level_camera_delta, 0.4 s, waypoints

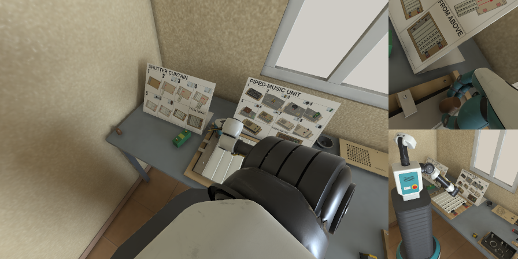R 131 714 484, 1 100 0, -13 0 99, 29, tips 15 25 125, 24 69 125, 6 69 125, -10 41 66, -22 39 59. Base. Head -42 54. Camera 1542, 0 81 58, 100 0 0

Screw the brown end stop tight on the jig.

R499499500500429501499t500500500i501500501m500499500r500500500l500500500 B500500500
